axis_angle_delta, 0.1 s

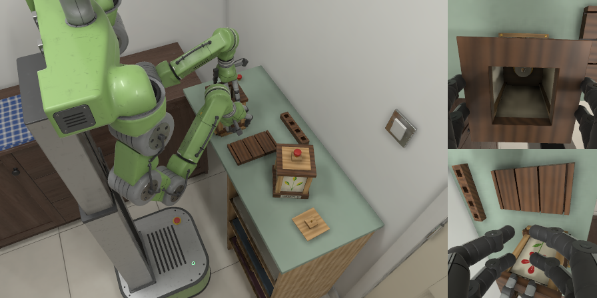R 443 14 180, 44 23 -87, -90 9 -43, 15, tips 18 -16 146, 18 16 146, -18 16 147, -18 -16 147. L 462 188 175, 2 1 -100, 1 -100 -1, 125, tips 18 71 147, 18 -70 147, -18 -70 147, -18 71 147. Base. Camera 45 -779 1188, 23 56 -80, 92 -39 -1

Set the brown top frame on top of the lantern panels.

right position: 0.0 0.0 0.0; gripper: 1.5; thumb: 0.0 0.0 0.0; index: 0.0 0.0 0.0; middle: 0.0 0.0 0.0; ring: 0.0 0.0 0.0
left position: 0.0 0.0 -0.5; rotation: -0.42 -0.72 0.55 0.1; gripper: 11.0; thumb: 0.0 -5.0 0.2; index: 0.0 7.5 -0.7; middle: 0.0 7.5 -0.7; ring: 0.0 -7.6 -0.8
base: 0.0 0.0 0.0
